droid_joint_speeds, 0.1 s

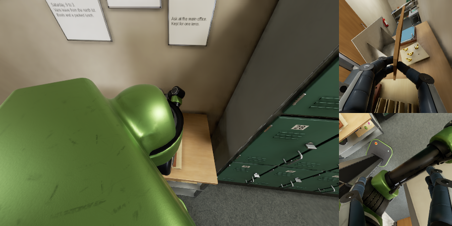R joints 23 83 133 -20 108 18, 236 -244 1355, 1 0 -100, 60 -80 1, 126, tips 0 -75 146, 12 74 147, -12 74 147. L joints 54 24 95 128 98 -47, 187 714 987, -95 12 -30, 28 77 -57, 0, tips 0 9 144, 12 -8 146, -12 -8 147. Torso joints 548. Base. Head 66 46. Camera 67 75 1555, 28 64 -72, 91 -41 0

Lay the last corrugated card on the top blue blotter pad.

[0.00, 0.00, 0.00, 0.00, 0.00, 0.00, 0.00, 0.000, 0.000, 0.000, 0.000, 0.000, 0.000, 0.000, 0.000, 0.000, 0.54, 0.13, -0.16, 0.23, 0.15, -0.85, 1.00, 0.000, 0.000, 0.000, 0.000, 0.000, 0.000, 0.000, 0.000, 0.000, 0.000, 0.000, 0.000, 0.00, 0.00, 0.00]
